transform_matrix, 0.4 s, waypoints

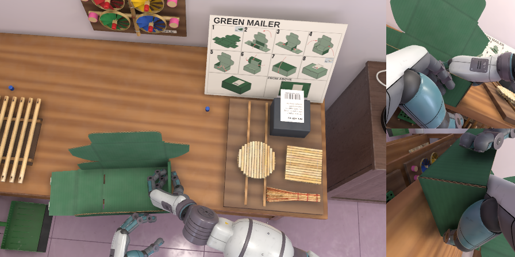R 721 76 853, 81 -5 -58, -2 99 -11, 8, tips 19 45 153, 30 71 154, 6 76 153. L 546 115 874, 45 -79 -42, -89 -37 -25, 50, tips 21 -23 153, 30 -93 155, 6 -92 155. Base. Camera 461 -13 2100, 32 1 -95, 2 -100 0
right matrix: -0.581 -0.023 0.814 0.721 -0.105 0.993 -0.047 0.076 -0.807 -0.113 -0.579 0.853; gripper: 0.008; thumb: 0.019 0.045 0.153; index: 0.030 0.071 0.154; middle: 0.006 0.076 0.153
left matrix: -0.041 -0.894 0.447 0.546 -0.492 -0.372 -0.787 0.115 0.869 -0.252 -0.425 0.874; gripper: 0.050; thumb: 0.021 -0.023 0.153; index: 0.030 -0.093 0.155; middle: 0.006 -0.092 0.155
base: 0.000 0.000 0.000

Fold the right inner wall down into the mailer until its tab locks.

right matrix: -0.544 -0.035 0.839 0.721 -0.120 0.992 -0.037 0.074 -0.831 -0.121 -0.543 0.835; gripper: 0.000; thumb: 0.023 0.063 0.148; index: 0.029 0.061 0.151
left matrix: -0.038 -0.896 0.443 0.549 -0.492 -0.369 -0.789 0.115 0.870 -0.248 -0.426 0.873; gripper: 0.052; thumb: 0.021 -0.022 0.153; index: 0.030 -0.094 0.155; middle: 0.006 -0.096 0.155
base: 0.000 0.001 0.000
